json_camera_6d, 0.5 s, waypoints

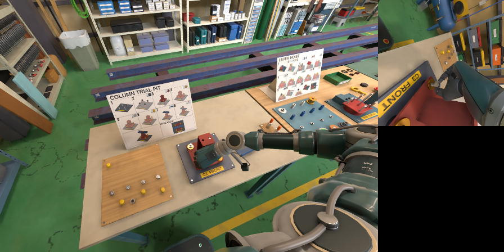R 50 168 676, -28 29 92, -82 43 -39, 6, tips 15 33 125, 16 63 126, 6 44 66, -10 42 59, -22 41 54. Base. Head -20 49. Camera 1557, 0 -65 -76
{"arm": {"position": [0.050, 0.168, 0.676], "rotation": [0.508, 0.853, -0.116, -0.815, 0.433, -0.385], "gripper": 0.006, "thumb": [0.015, 0.033, 0.125], "index": [0.016, 0.063, 0.126], "middle": [0.006, 0.044, 0.066], "ring": [-0.010, 0.042, 0.059], "little": [-0.022, 0.041, 0.054]}, "base": [0.000, 0.000, 0.000], "head": [-0.349, 0.859]}

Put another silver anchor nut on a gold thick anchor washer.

{"arm": {"position": [0.050, 0.175, 0.684], "rotation": [0.508, 0.854, -0.109, -0.815, 0.437, -0.380], "gripper": 0.000, "thumb": [0.016, 0.041, 0.122], "index": [0.017, 0.054, 0.124], "middle": [0.006, 0.044, 0.067], "ring": [-0.010, 0.042, 0.060], "little": [-0.021, 0.041, 0.054]}, "base": [0.000, 0.000, 0.000], "head": [-0.349, 0.859]}
